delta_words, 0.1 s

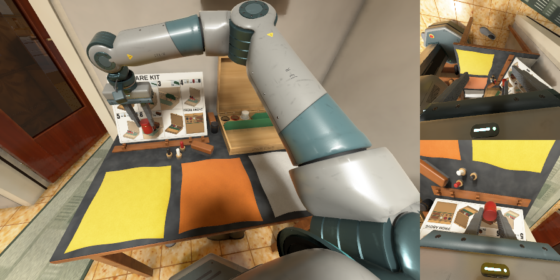R -255 317 461, -4 96 26, -99 0 -14, 39. L -524 177 231, 45 87 22, -45 0 89, 128. Head -26 41. Camera 459, 0 66 75, 100 0 0

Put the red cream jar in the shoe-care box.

R right 53 away 23 tipaway 0 close 14 L right 0
